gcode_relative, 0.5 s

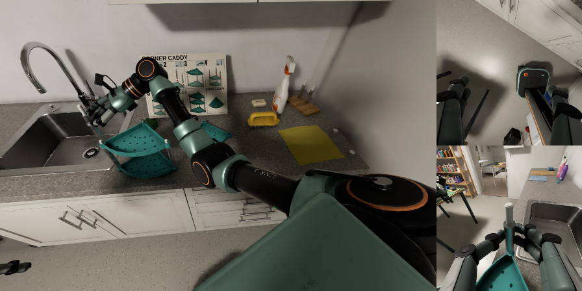R 667 69 254, 14 88 -45, 99 -15 0, 10, tips 0 -14 145, 12 14 146, -12 13 146. L 381 353 159, 0 0 -100, 0 -100 0, 126, tips 0 75 145, 12 -74 147, -12 -74 147. Base. Head -32 48. Camera 122 -39 594, 57 -36 -74, -53 -85 0

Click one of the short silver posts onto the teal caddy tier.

T1 G91 G1 X1.0 Y6.5 Z-15.0 A0.3 B0.0 C3.6 S0.0
T2 G91 G1 X-0.3 Y-0.3 Z0.2
